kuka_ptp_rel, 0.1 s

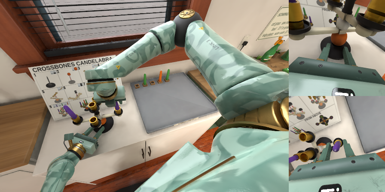R joints 113 27 -112 115 -135 96 -90, 486 -125 163, 32 -17 -93, -48 -88 0, 38. L joints 18 20 -38 98 63 -29 150, 499 0 27, 57 -76 -30, -80 -60 0, 41. Torso joints 277. Base. Head -37 48. Camera 153 -47 551, 54 -40 -74, -60 -80 0

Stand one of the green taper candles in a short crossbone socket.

R: PTP_REL {A1 0.91, A2 0.92, A3 0.19, A4 -0.76, A5 1.04, A6 -0.14, A7 -1.91}
L: GRIP(40.3)
